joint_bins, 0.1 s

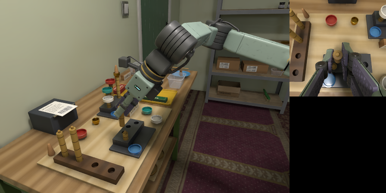R joints 4 103 -83 106 -113 89 85, 676 413 131, 58 19 -79, 29 -96 -1, 15. Torso joints 593. Camera 325 726 395, 58 -69 -43, -77 -63 -3

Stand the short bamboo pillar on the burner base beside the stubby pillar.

129 126 125 129 126 127 130 21 128
